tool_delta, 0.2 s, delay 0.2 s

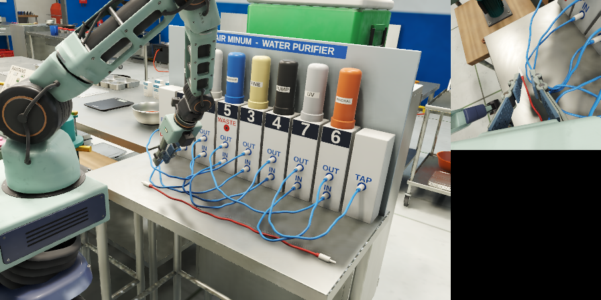R -169 453 1087, -40 81 44, 75 1 66, 22. Base. Camera 563, 2 36 93, 100 -5 0

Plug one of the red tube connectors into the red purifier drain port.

R495479553509503484500
